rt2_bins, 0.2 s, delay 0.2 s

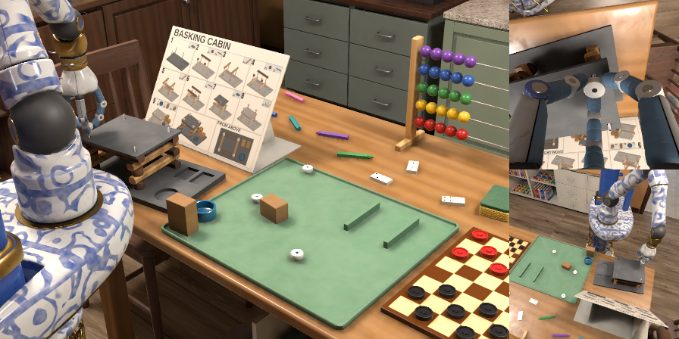R 421 207 145, 3 -1 -100, 83 56 2, 21, tips 0 -17 146, 16 9 146, -17 10 146. Base. Camera -786 -801 840, 79 37 -48, 41 -91 -4

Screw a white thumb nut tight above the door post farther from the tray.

0 128 128 125 128 128 128 246 128 128 128 128 128 128 128 128 128 128 128 128
